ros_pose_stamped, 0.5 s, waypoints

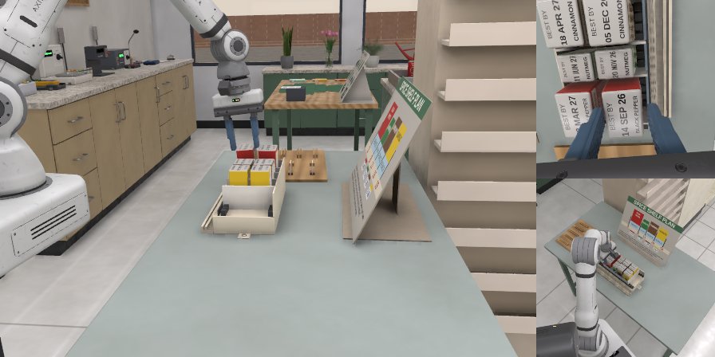R 400 -377 141, 2 -11 -99, -15 98 -11, 44. Base. Camera -710 -741 418, 92 26 -30, 26 -97 -2
pose: {position: {x: 0.4000, y: -0.3774, z: 0.1413}, orientation: {x: -0.075, y: 0.996, z: -0.056, w: 0.006}}
gripper: {position: 0.0442}
base: {forward: 0.0000, left: 0.0000, turn_left: 0.000}

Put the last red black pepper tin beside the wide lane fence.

pose: {position: {x: 0.4012, y: -0.3843, z: 0.1473}, orientation: {x: -0.075, y: 0.996, z: -0.056, w: 0.006}}
